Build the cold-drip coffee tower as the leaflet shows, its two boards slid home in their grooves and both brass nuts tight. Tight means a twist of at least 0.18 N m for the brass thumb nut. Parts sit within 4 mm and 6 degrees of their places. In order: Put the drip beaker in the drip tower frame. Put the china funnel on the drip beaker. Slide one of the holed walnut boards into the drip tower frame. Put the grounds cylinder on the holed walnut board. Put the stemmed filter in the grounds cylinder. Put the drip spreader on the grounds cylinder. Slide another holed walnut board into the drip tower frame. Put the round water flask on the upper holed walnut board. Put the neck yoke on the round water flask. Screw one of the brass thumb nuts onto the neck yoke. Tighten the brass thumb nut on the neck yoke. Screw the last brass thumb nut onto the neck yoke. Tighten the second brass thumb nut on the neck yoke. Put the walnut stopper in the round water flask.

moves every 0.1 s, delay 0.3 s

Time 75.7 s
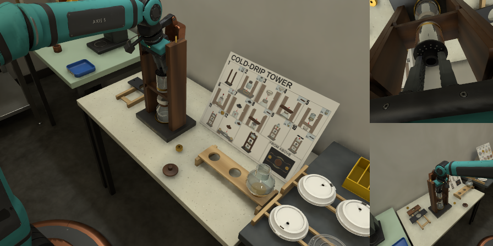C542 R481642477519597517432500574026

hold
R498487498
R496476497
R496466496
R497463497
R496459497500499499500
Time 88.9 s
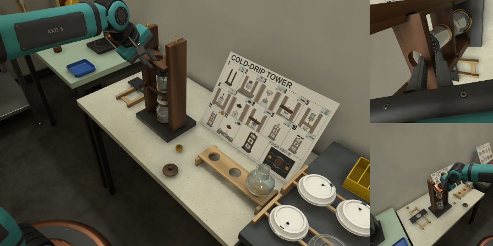C542 R473631469540584537439555443014

hold
hold
hold
R500498500502500499500
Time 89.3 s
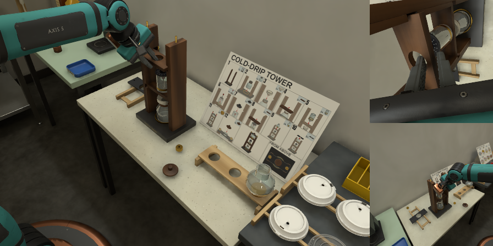C542 R473631469540584537439555443019

R502498501504500496500
R503498502506500493500
R503497503508500492500
R503497503508500492500
R504497504508500492500
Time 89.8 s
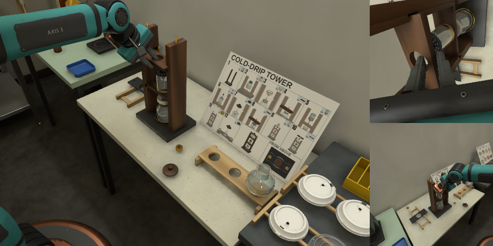C542 R474631470543582539440558444019

R505498504507500493500
R505498504506500494500
R505498504505500495500
R504499504504500495500
